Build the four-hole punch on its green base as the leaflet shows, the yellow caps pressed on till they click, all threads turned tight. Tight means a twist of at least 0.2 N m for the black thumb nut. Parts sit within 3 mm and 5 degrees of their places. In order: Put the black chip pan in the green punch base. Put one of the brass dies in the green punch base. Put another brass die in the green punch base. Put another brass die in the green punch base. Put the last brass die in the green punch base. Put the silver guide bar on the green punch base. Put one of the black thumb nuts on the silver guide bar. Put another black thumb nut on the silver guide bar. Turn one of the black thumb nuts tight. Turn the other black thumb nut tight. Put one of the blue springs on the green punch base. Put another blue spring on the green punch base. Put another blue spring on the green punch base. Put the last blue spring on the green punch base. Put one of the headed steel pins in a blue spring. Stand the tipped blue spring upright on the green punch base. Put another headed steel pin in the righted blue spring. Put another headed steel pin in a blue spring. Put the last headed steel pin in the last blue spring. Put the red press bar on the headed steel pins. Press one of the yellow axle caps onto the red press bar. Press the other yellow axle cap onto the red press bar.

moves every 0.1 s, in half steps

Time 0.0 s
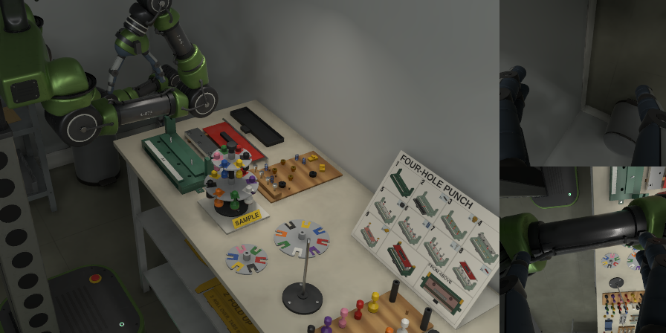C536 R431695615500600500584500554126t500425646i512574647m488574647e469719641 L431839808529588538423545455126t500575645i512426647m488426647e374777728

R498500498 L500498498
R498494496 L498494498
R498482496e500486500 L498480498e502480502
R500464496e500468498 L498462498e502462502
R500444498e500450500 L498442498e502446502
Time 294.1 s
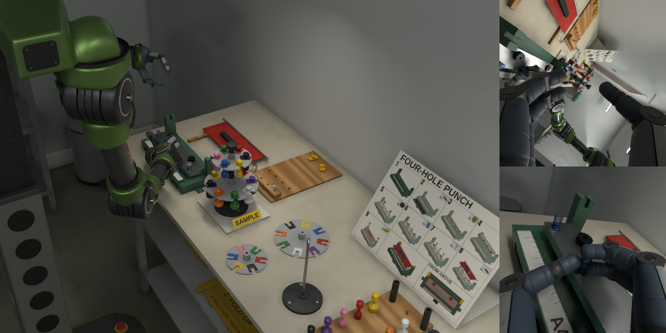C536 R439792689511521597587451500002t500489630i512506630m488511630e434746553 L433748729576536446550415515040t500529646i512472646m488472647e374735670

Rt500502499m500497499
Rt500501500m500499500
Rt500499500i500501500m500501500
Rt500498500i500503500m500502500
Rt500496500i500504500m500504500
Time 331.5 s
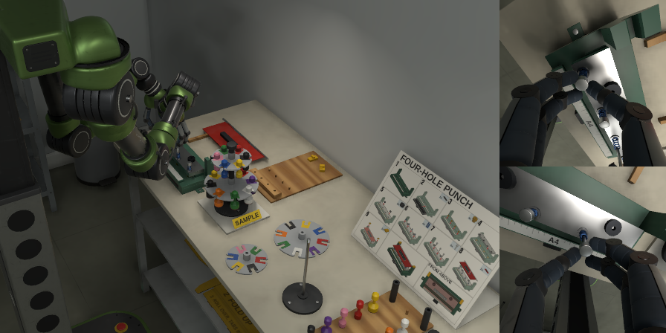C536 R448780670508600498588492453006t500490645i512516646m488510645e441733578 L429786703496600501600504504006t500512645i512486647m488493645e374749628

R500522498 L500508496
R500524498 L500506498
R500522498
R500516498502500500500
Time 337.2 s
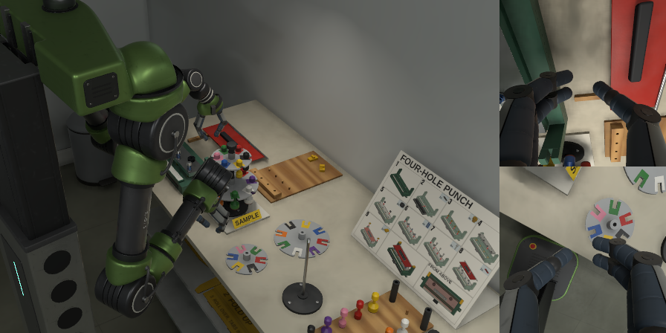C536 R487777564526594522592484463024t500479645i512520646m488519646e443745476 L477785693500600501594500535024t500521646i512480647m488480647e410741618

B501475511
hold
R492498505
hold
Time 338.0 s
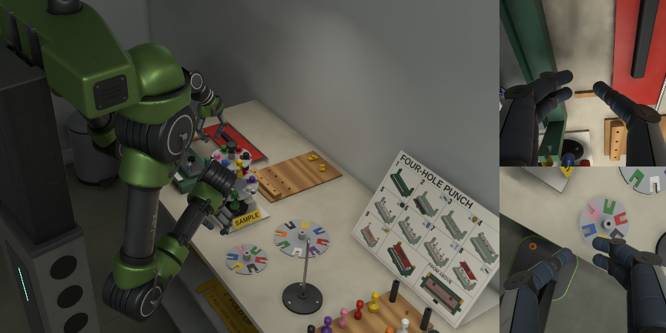C536 R489777562526594522592483464024t500479645i512520646m488519646e448745472 L477786691500600500593500537024t500521646i512480647m488480647e413741613

L567492577500478500500
L592508611500470500500
L596530610500470500500
L571530578500478500500
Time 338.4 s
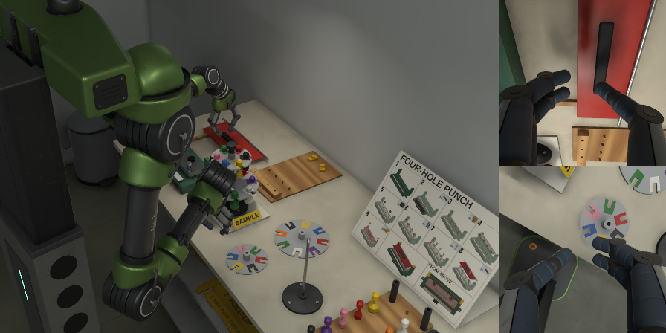C536 R488777563526594522592483464024t500479645i512520646m488519646e448745472 L490788707499600499587501550030t500524646i512477647m488477647e423732626

L540518543
hold
L502500500
L500498498
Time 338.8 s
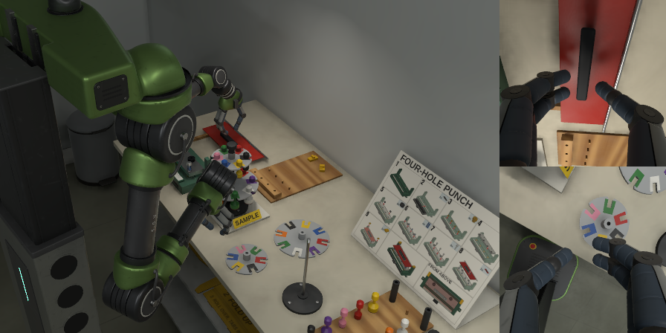C536 R488777562526594522592483464024t500479645i512520646m488519646e448745472 L493789710500600500585500553030t500524646i512477647m488477647e428726631

hold
L500502500
L500514500
L500528502502498500500
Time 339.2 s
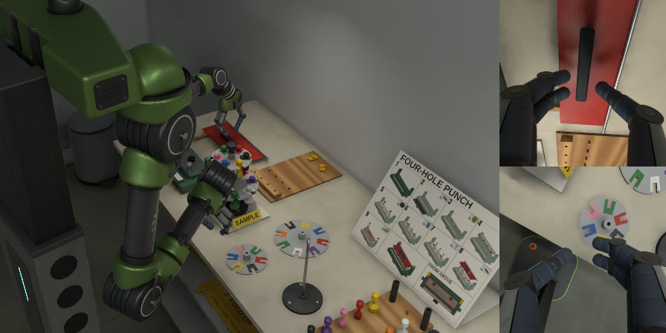C536 R489777563526594522592483464024t500479645i512520646m488519646e448745472 L493790710500600500585500553030t500524646i512477647m488477647e428726631

L500542502
L500548502
L500548502
L500540500
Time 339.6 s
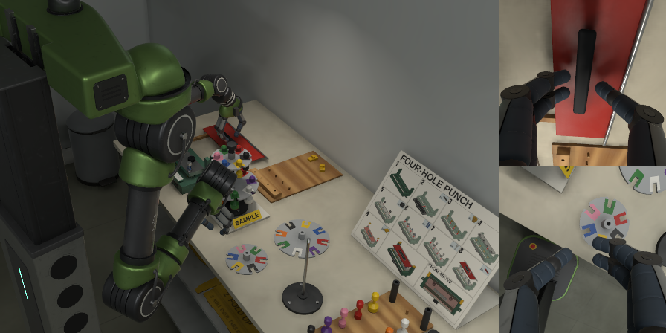C536 R488777563526594522592483464024t500479645i512520646m488519646e448745472 L494798711499600500584500554030t500524646i512477647m488477647e429724633

L500530500
L500520498500500498500
hold
hold
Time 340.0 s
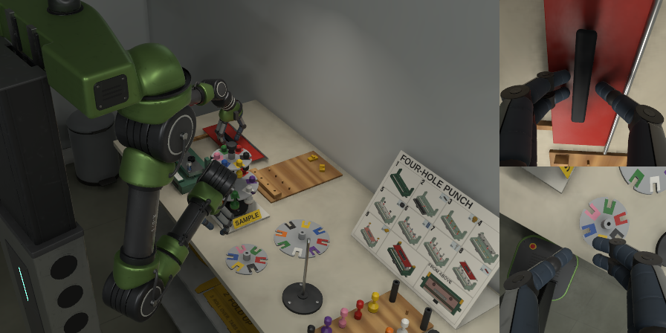C536 R488777563526594522592483464024t500479645i512520646m488519646e448745472 L494801711500600500584500554030t500524646i512477647m488477647e430723634

hold
hold
Lt500494500i500506500m500505500
hold
Lt500494500i500506500m500505500
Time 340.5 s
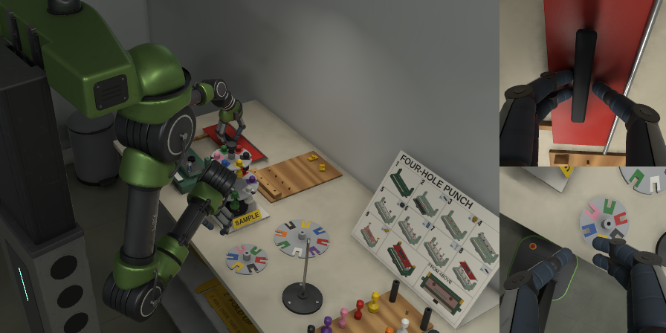C536 R488777563526594522592483464024t500479645i512520646m488519646e448745472 L494802711500600500584500554022t500519646i512481647m488481647e430723634

Lt500494500i500506500m500505500
Lt500494500i500501500m500501500
Lt500497500
Lt500489495i500510496m500510496
Lt500479489i500520492m500519492
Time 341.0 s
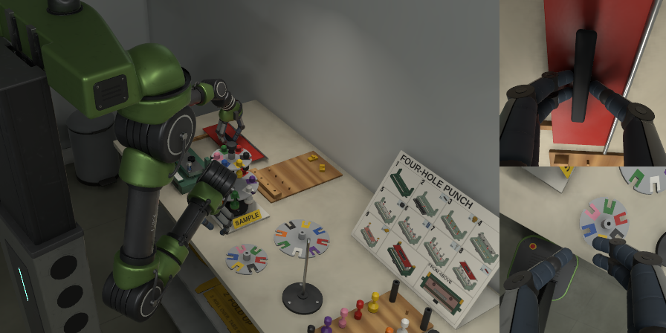C536 R488777563526594522592483464024t500479645i512520646m488519646e448745472 L494802711500600500584500554016t500515646i512482647m488482647e430723634

Lt500472483i500526488m500526488
Lm500524489
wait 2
L498494498
L498490498
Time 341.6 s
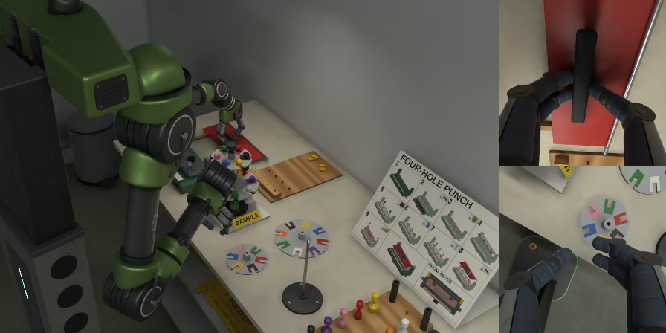C536 R488777563526594522592483464024t500479645i512520646m488519646e448745472 L494802711500600500584500554014t500514644i512483646m488483646e430723634

L498480498
L500468498
L500456498
L500444496
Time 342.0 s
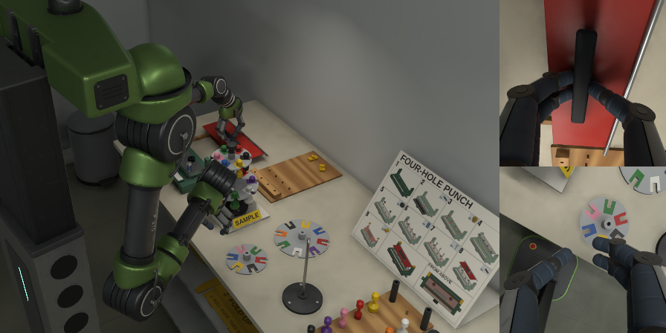C536 R488777563526594522592483464024t500479645i512520646m488519646e448745472 L494798711500600500584500554014t500514644i512483646m488483646e429724633

L489426491
L472404478498500502500
L445388463
L419380449
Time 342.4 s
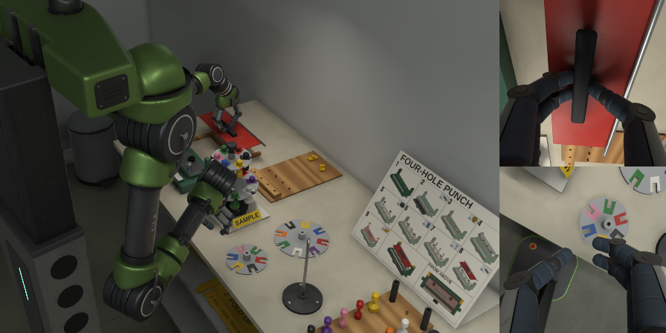C536 R489777563526594522592483464024t500479645i512520646m488519646e448745472 L489784708500600500585501553014t500514644i512483646m488483646e425729629

L398384436500498500500
L381398428502498498500
L372428417504498498500
L368470411
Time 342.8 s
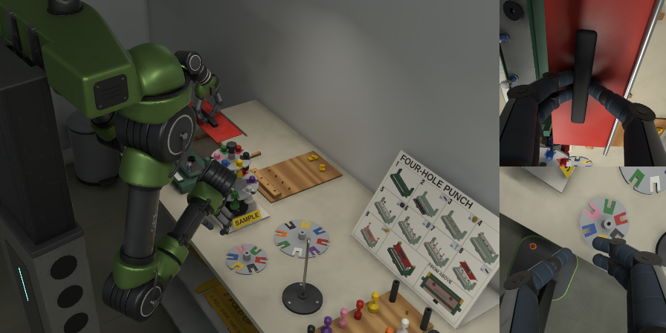C536 R488777563526594522592483464024t500479645i512520646m488519646e448745472 L472770697501600501584499554014t500514644i512483646m488483646e415738619

L382510414
L408542430498502502500
L440548453
L470536474t500474486m500524489
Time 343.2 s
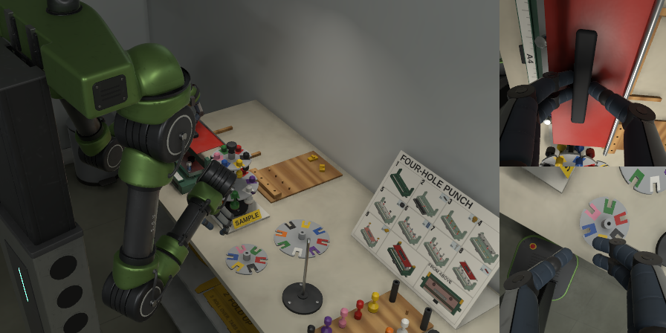C536 R488777562526594522592483464024t500479645i512520646m488519646e448745472 L458775687500600501584499554014t500514644i512483646m488483646e404745605

L487518489
hold
hold
hold
hold
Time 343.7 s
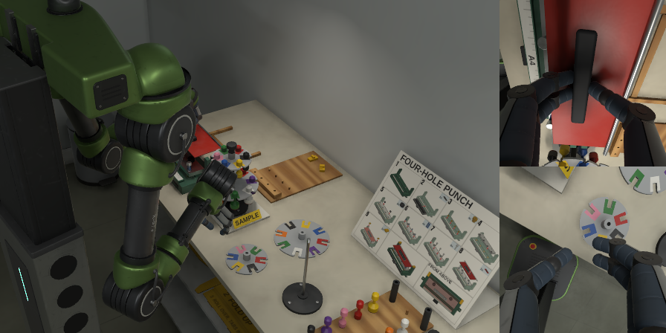C536 R488777563526594522592483464024t500479645i512520646m488519646e448745472 L457777687500600501584500554014t500514644i512483646m488483646e403746604

L491494491498500502500
L480494482496500504500
L466494473
L455496466
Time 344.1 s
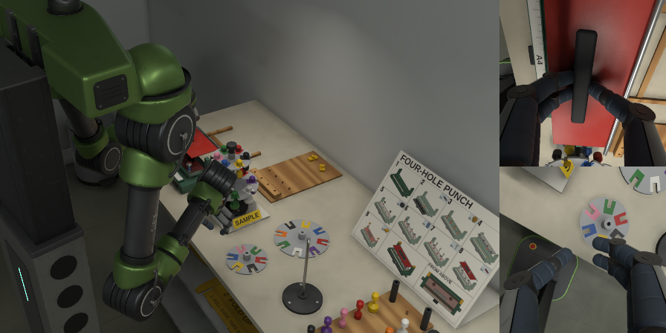C536 R489777563526594522592483464024t500479645i512520646m488519646e448745472 L454777684498600499584502554014t500514644i512483646m488483646e402746603

L451496464
L453498468
L464500475
L474504482
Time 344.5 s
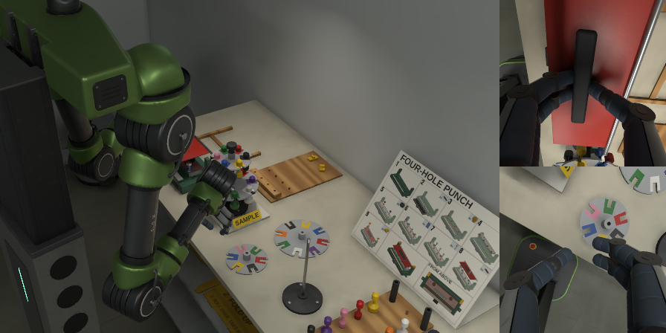C536 R488777562526594522592483464024t500479645i512520646m488519646e448745472 L447777680498600499584502554014t500514644i512483646m488483646e399748597

L485506489
L494508495
L498508498
L498510496
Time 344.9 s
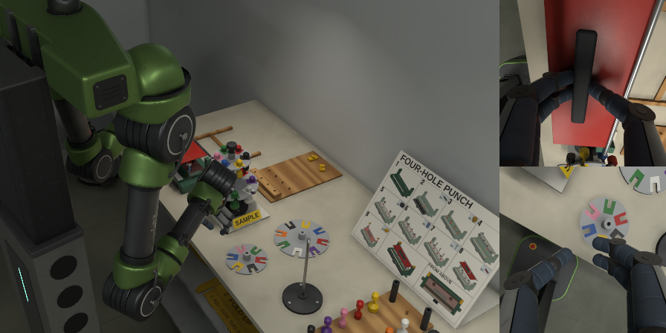C536 R488777563526594522592483464024t500479645i512520646m488519646e448745472 L446779679498600499584502554014t500514644i512483646m488483646e397748595

L498512496
L498514496
L500514498
L500512498
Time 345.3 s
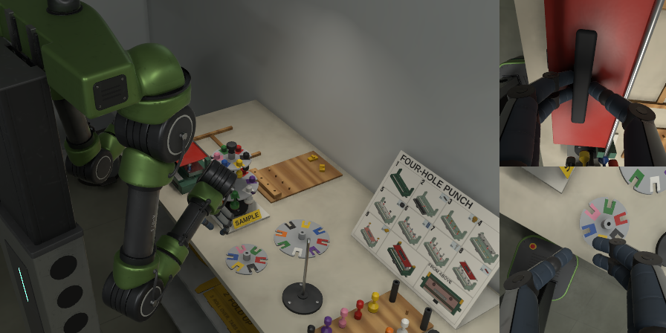C536 R488777563526594522592483464024t500479645i512520646m488519646e448745472 L446782679498600499584502554014t500514644i512483646m488483646e397748595

hold
hold
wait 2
Rt500491500i500509500m500510500 L498500498t500486494i500513495m500513495
Rt500483500i500517500m500518500 Lt500501500i500501500m500501500
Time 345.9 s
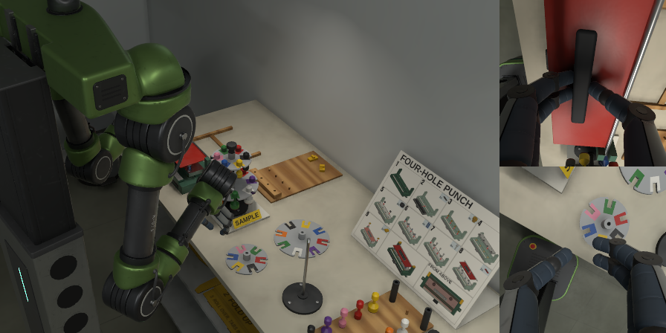C536 R488777563526594522592483464027t500477645i512521646m488521646e448745472 L446783679498600499584502554014t500514644i512483646m488483646e397749594

Rt500484500i500517500m500517500 Lt500501500i500499500m500499500
Lt500502500i500497500m500497500
L500498498t500503500i500496500m500496500
Lt500506500i500495500m500495500
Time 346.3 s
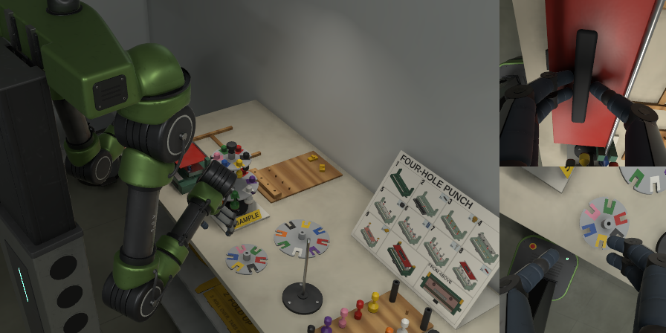C536 R488777562526594522592483464058t500462645i512537646m488537646e448745472 L446783679498600499584502554020t500517645i512480647m488480646e397749594

Rt500499500 Lt500506500i500497500m500497500
hold
hold
Lt500501501
L500496498
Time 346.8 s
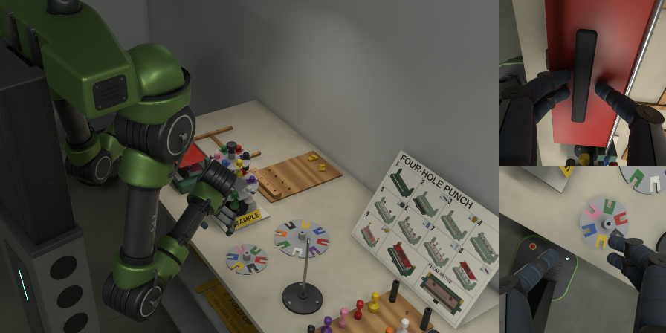C536 R488777563526594522592483464059t500461645i512538646m488537646e448745472 L446783679498600499584502554029t500523645i512477647m488477647e397749594

L500492498
L500482498t500501500
L498472498
L498462498
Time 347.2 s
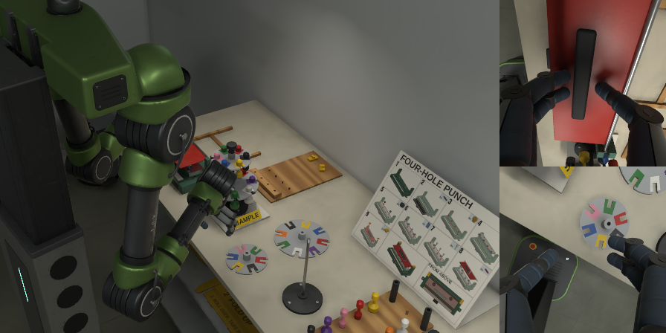C536 R488777563526594522592483464059t500461645i512538646m488537646e448745472 L446781679498600499584502554030t500524646i512477647m488477647e397748595

L498454498
R512490497500506502500 L501452494
R538478493502518504500 L509454489500504500500
R571458488505534508500 L516462481498508500500
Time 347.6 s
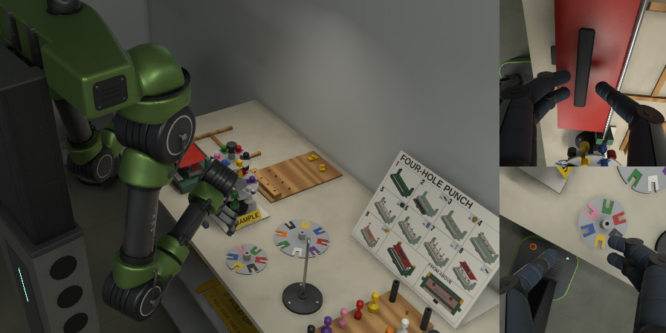C536 R490776562526594522591484462059t500461645i512538646m488537646e448745473 L446774678498600499585502553030t500524645i512477647m488477647e398748596

R603444485509548511500 L522466476498514500500
R625432483511558513500 L526474470498518500500
R637426482513562513500 L529478467500522500500
R641424480517562511500 L531484467500524500500
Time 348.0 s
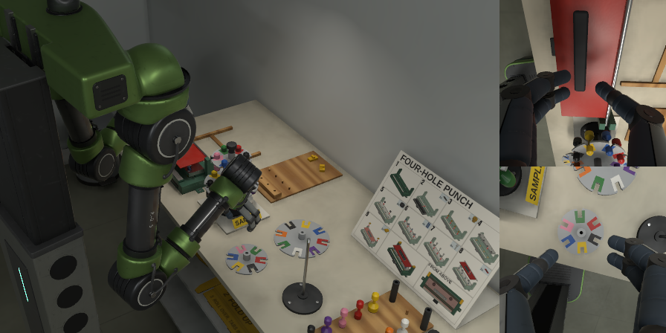C536 R507767560525595520578493438059t500461645i512538646m488537646e449748485 L450769675498600499589503546030t500524645i512477647m488477647e399748597

R640424476519560508500 L533488465500526500500
R640426472523558506500 L533490465500526500500
R640426468527556506500 L533492465500526498500
R639428462533556505500 L531494465500526498500
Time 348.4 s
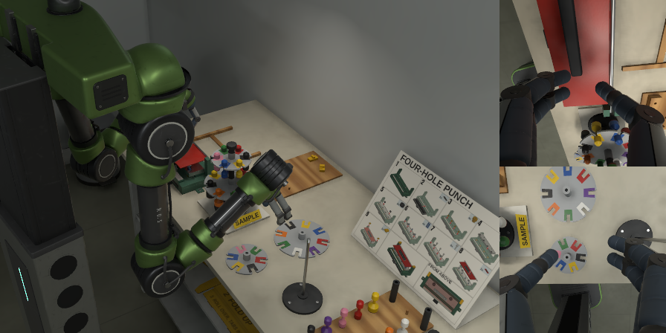C536 R529755557527594522555504416059t500461645i512538646m488537646e459750495 L455768670497600499594503533030t500524645i512477647m488477647e400748597

R639430454537556505500 L533496465500526498500
R638436444540556503500 L533498465502526498500
R635444432544556500500 L533500465502526498500
R632456418546554498500 L531502465500526498500
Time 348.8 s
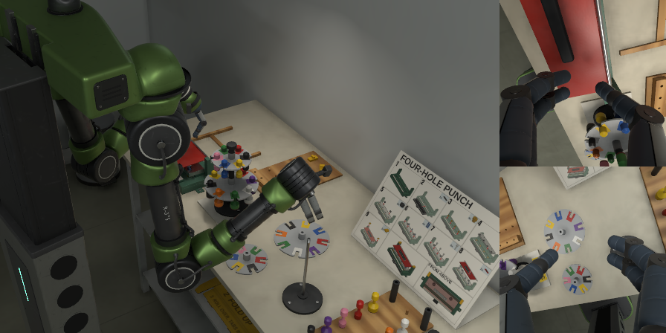C536 R551745550532589533527524407059t500461645i512538646m488537646e469749499 L461768664498600500598502520030t500524645i512477647m488477647e401748596

R626472407546554494500 L531502465500526498500
R612486404540548493500 L529502465500524498500
R591498412532542493500 L529502463500522498500
R564504432522530494500 L524502470500518498500
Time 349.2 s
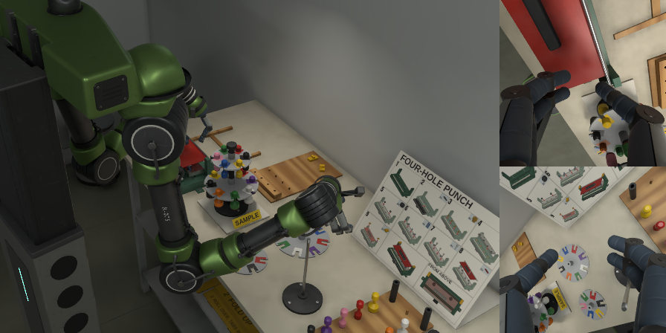C536 R570742536544579542504545411060t500461645i512538646m488537646e472749497 L466768659499600500600501507030t500524645i512477647m488477647e401748595

R535504459 L516500479
R514502481
hold
hold
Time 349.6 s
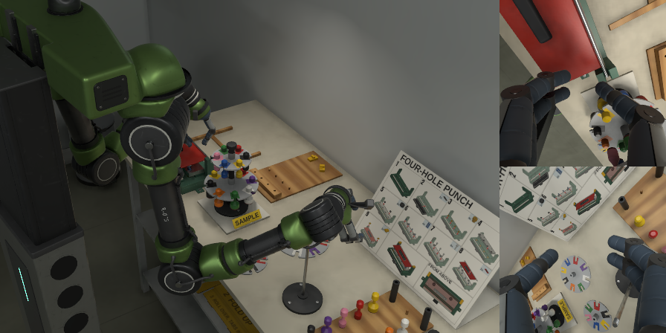C536 R575742531548577543498550413060t500461645i512538646m488537646e472749496 L468768657500600500600500502030t500524645i512477647m488477647e401748594

hold
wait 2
R496498500 L496500500
hold
hold
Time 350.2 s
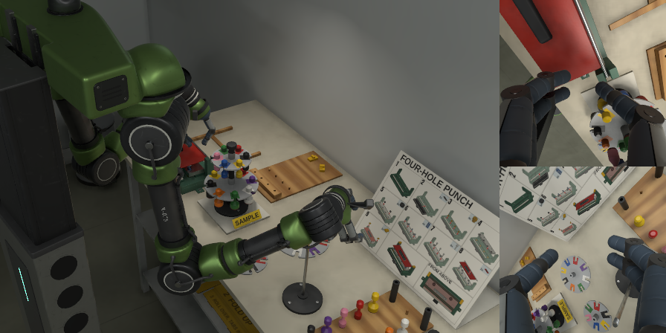C536 R575742531548577542498549413060t500461645i512538646m488537646e472749497 L468768657500600500600500502030t500524645i512477647m488477647e401748594

hold
hold
B501504504
B504516516
B507532533
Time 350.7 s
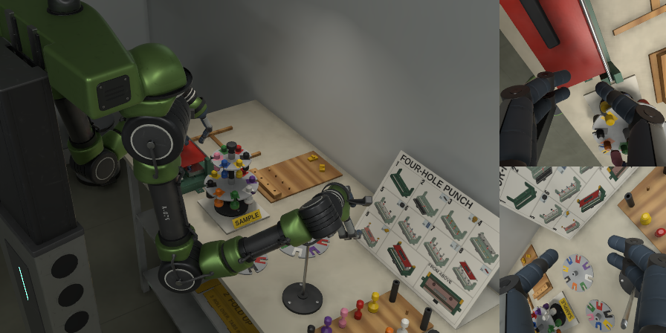C536 R574743534547577543499550413060t500461645i512538646m488538646e471749499 L465768658499600501600501503030t500524645i512477647m488477647e399748596

L493502509 B509546548
B511552555
B511552554
B509544545
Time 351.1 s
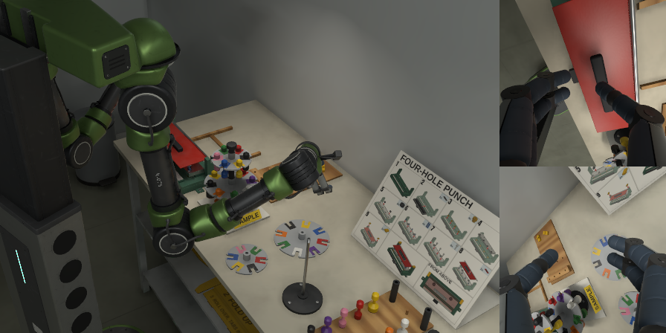C536 R557742583540577550513549414060t500461645i512538646m488538646e464749526 L430769687500600499598500519030t500524645i512477647m488477647e379748611

B506529531
R507502483 B503513515
B505510514
B510521525
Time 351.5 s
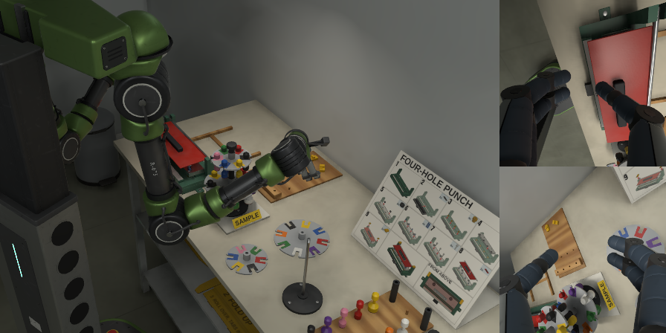C536 R552742595537576553518550415060t500461645i512538646m488538646e460749537 L419768692500600501597500525030t500524645i512477647m488477647e369748616

R499500506500500500500 B517537542
B522548553
B523551556
B521546549
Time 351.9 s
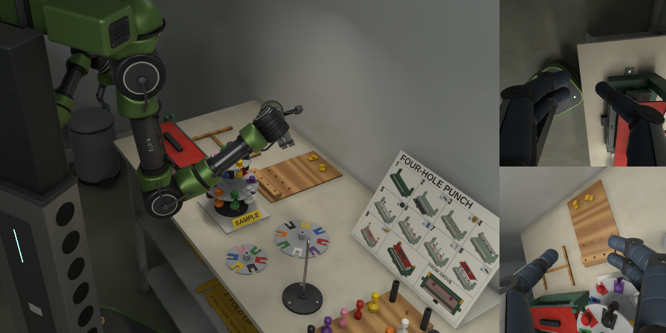C536 R532742638530577557530549418060t500461645i512538646m488538646e451749562 L386770715500600499592500539030t500524645i512477647m488477647e351748629

B515533536
B507516519
B505508512
B511514520
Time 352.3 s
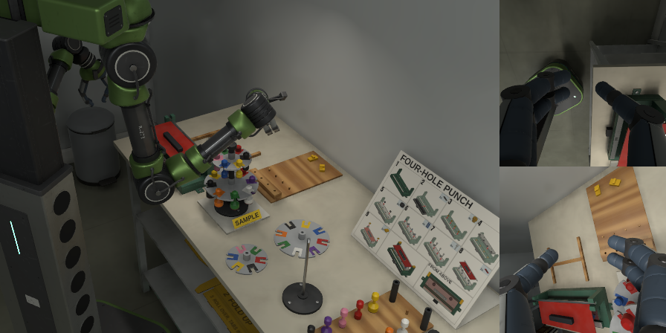C536 R524742651526576559535550421060t500461645i512538646m488538646e445749576 L374768719500600501590500544030t500524645i512477647m488477647e341748634

B522528537
B530539550
R480496524 B534544554
B532542551
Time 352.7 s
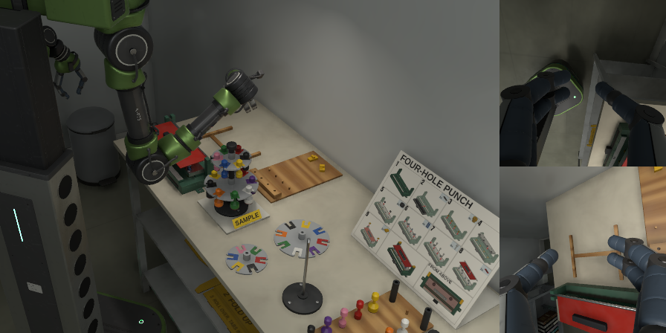C536 R502742690518577561546549426060t500461645i512538646m488538646e437749599 L344769736500600499583500556030t500524645i512477647m488477647e326748645

B525534541
B515520525
hold
hold
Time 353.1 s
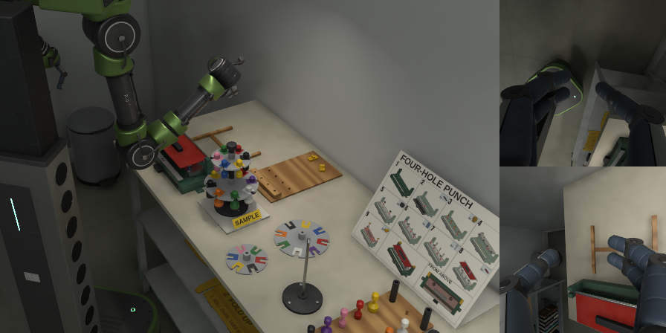C536 R490742703514577563550549429060t500461645i512538646m488538646e429749614 L330768740500600500579500561030t500524645i512477647m488477647e314748650

hold
hold
hold
hold
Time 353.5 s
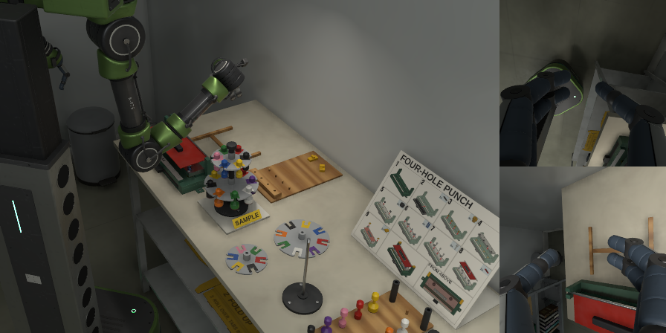C536 R492742703514577563550549429060t500461645i512538646m488538646e430749614 L331769740500600500579500561030t500524645i512477647m488477647e315748650

hold
hold
hold
hold
